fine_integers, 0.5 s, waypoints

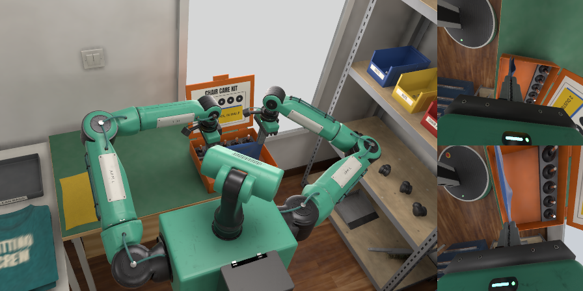R 493 -342 1066, 0 8 -100, 100 1 0, 3. L 495 -127 1072, -1 -8 -100, 100 0 -1, 3. Base. Camera -433 291 2137, 63 -31 -71, -36 -93 9
49319,-34224,106564,-21671,-21907,-919,274,49523,-12747,107203,21855,21762,-976,272,0,0,0

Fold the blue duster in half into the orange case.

48231,-38501,106464,-21714,-21947,-770,572,48331,-16988,107065,21770,21855,-984,570,14,0,-1
